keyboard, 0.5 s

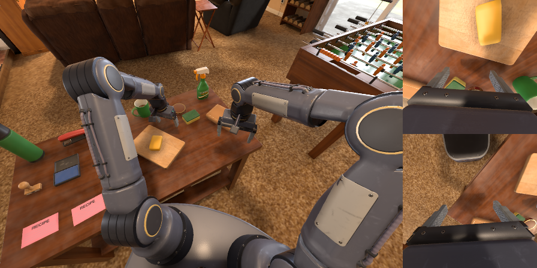R 131 530 380, 0 100 0, -96 0 28, 110. L -178 654 560, 9 99 10, -94 5 33, 96. Camera 766, 0 80 59, 100 0 0

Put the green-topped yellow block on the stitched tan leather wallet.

L> d65 f10 w81 i8 e18 l4
